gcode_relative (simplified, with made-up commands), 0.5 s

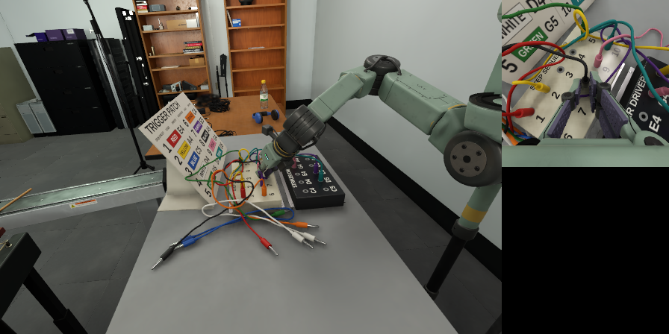R 703 -124 77, 48 -44 -76, -68 -73 -1, 14. Base. Camera 578 494 447, 22 -84 -49, -97 -22 -6

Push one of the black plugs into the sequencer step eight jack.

G91 G1 X-7.2 Y5.4 Z11.2 A0.0 B0.0 C0.0 S20.2
